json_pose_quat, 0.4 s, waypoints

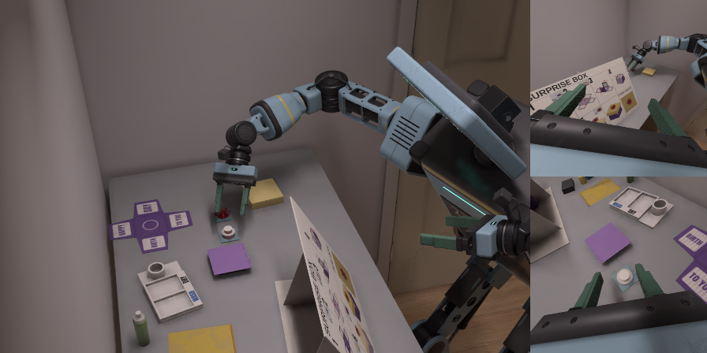R 539 -482 881, 51 51 -69, 71 -70 0, 58. L 386 99 1135, 38 -88 -29, -91 -31 -26, 110. Base. Camera 1207 782 1993, -43 -69 -58, -84 54 -3
{"right": {"position": [0.539, -0.482, 0.881], "rotation": [0.151, -0.848, -0.353, -0.364], "gripper": 0.058}, "left": {"position": [0.386, 0.099, 1.135], "rotation": [0.255, 0.606, -0.527, 0.537], "gripper": 0.110}, "base": [0.000, 0.000, 0.000]}

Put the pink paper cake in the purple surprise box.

{"right": {"position": [0.545, -0.485, 0.875], "rotation": [0.150, -0.853, -0.351, -0.356]}, "left": {"rotation": [0.256, 0.606, -0.527, 0.538]}}
